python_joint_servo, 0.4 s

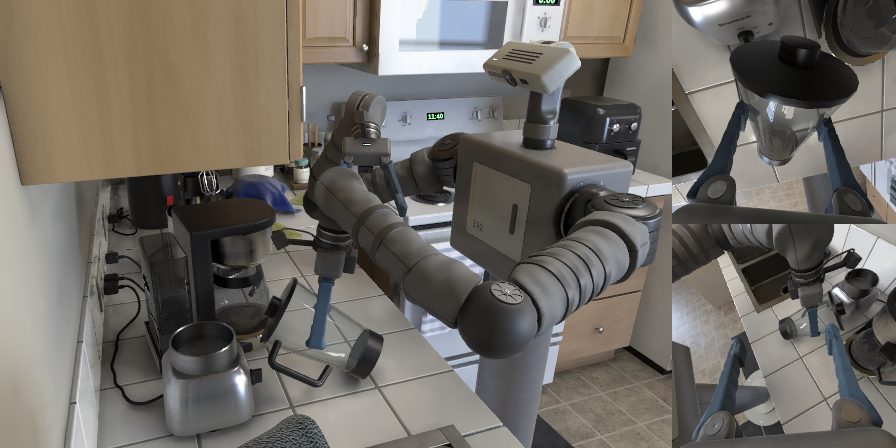R joints 58 35 -17 144 -129 118 -16, 363 -67 1192, 31 72 -62, 92 -39 0, 124. L joints 84 24 -75 106 -141 123 10, 501 34 1022, 13 -6 -99, -45 -89 0, 107. Camera 811 843 1559, -36 -86 -37, -92 38 1
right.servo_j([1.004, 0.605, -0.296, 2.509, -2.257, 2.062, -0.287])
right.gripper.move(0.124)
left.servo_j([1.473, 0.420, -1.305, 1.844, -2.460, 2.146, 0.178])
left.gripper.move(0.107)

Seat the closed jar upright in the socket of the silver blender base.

left.servo_j([1.438, 0.499, -1.250, 1.992, -2.503, 2.055, 0.193])
left.gripper.move(0.098)
